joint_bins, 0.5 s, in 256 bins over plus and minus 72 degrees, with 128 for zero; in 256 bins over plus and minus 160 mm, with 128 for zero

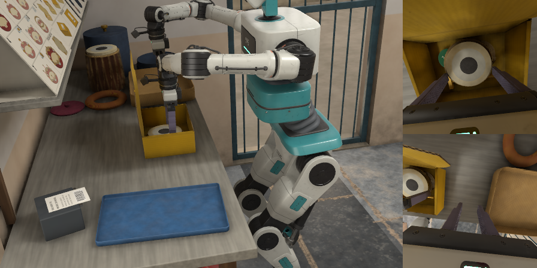R joints 101 57 -91 104 -82 98 -133, 444 -287 162, -1 -1 -100, 1 -100 1, 44. L joints 98 4 -107 86 -83 74 -99, 438 -38 45, 4 0 -100, 1 -100 0, 128. Torso joints 301. Base. Camera 503 1495 803, -10 -88 -46, -99 15 -6

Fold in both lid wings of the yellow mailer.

128 128 128 128 128 128 128 87 131 129 131 129 131 131 128 255 128 128 128 128
